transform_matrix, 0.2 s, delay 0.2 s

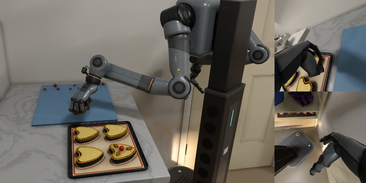R 152 -183 782, -54 4 -84, 83 20 -52, 96, tips 17 -13 122, 29 106 123, 6 107 125, -18 107 121. L 243 584 888, -1 -1 -100, 13 -99 1, 1, tips 17 -34 107, 25 -57 109, 6 -45 65, -13 -42 58. Base. Camera -616 1225 1432, 60 -70 -38, -75 -67 4
right matrix: -0.143 0.832 -0.536 0.152 0.979 0.197 0.044 -0.183 0.142 -0.519 -0.843 0.782; gripper: 0.096; thumb: 0.017 -0.013 0.122; index: 0.029 0.106 0.123; middle: 0.006 0.107 0.125; ring: -0.018 0.107 0.121
left matrix: 0.992 0.130 -0.005 0.243 0.130 -0.992 -0.009 0.584 -0.007 0.008 -1.000 0.888; gripper: 0.001; thumb: 0.017 -0.034 0.107; index: 0.025 -0.057 0.109; middle: 0.006 -0.045 0.065; ring: -0.013 -0.042 0.058
base: 0.000 0.000 0.000

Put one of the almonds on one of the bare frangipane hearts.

right matrix: -0.143 0.832 -0.536 0.152 0.979 0.197 0.044 -0.183 0.142 -0.518 -0.843 0.782
left matrix: 0.974 0.225 -0.003 0.197 0.225 -0.974 -0.005 0.620 -0.004 0.004 -1.000 0.875; gripper: 0.000; thumb: 0.018 -0.036 0.106; index: 0.025 -0.053 0.107; ring: -0.013 -0.042 0.059
